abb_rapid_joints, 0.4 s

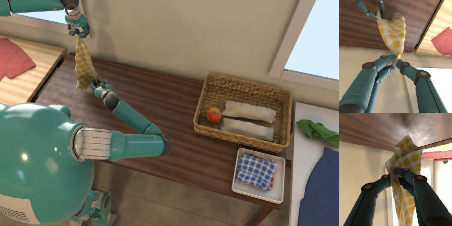R joints 41 44 -48 124 14 -39 -51, 478 2 923, 65 68 -34, -72 70 0, 0, tips 0 -7 147, 12 5 148, -12 6 147. L joints 150 37 -119 78 -54 78 153, 527 54 1183, 29 18 -94, -16 98 14, 0, tips 0 7 146, 12 -5 147, -12 -2 147. Torso joints 468. Base. Camera -381 -610 2050, 56 15 -81, 28 -96 2
T_ROB_R: MoveAbsJ [40.5,44.1,-47.5,123.6,14.4,-39.3,-51.4], vmax, fine, tool0;
T_ROB_R: g_MoveTo 0.0;
T_ROB_R: Set_thumb [0.0,-7.2,146.8];
T_ROB_R: Set_index [11.5,4.9,148.4];
T_ROB_R: Set_middle [-11.5,6.2,146.9];
T_ROB_L: MoveAbsJ [149.9,36.6,-118.6,78.2,-54.5,77.6,153.0], vmax, fine, tool0;
T_ROB_L: g_MoveTo 0.0;
T_ROB_L: Set_thumb [0.0,7.2,145.8];
T_ROB_L: Set_index [11.5,-5.3,147.1];
T_ROB_L: Set_middle [-11.5,-2.3,147.2];
Set_torso [468.3];
Set_base [0.0,0.0,0.0];

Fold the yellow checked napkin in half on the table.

T_ROB_R: Set_thumb [0.0,1.6,143.0];
T_ROB_R: Set_index [11.5,-4.2,144.5];
T_ROB_R: Set_middle [-11.5,0.7,144.5];
T_ROB_L: Set_thumb [0.0,-0.1,142.7];
T_ROB_L: Set_index [11.5,0.6,143.8];
T_ROB_L: Set_middle [-11.5,4.7,144.0];
Set_base [0.0,-0.1,0.0];
